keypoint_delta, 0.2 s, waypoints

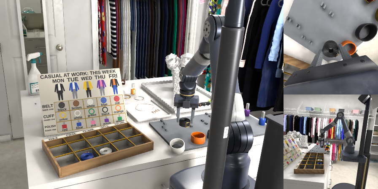R 221 589 1276, 1 100 0, 99 -1 -16, 53. Base. Camera 1592, 1 34 94, 100 -3 0

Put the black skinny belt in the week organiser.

R454500478509501497490501499 B500500500
